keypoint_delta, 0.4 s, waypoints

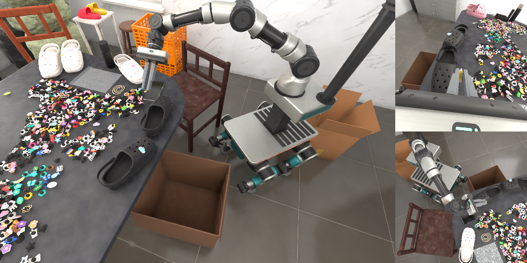R -214 556 669, -20 65 -74, -97 -3 24, 12. Camera 1438, 2 79 61, 100 -2 0

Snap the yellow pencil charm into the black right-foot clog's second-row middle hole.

R552521497495477484504478481
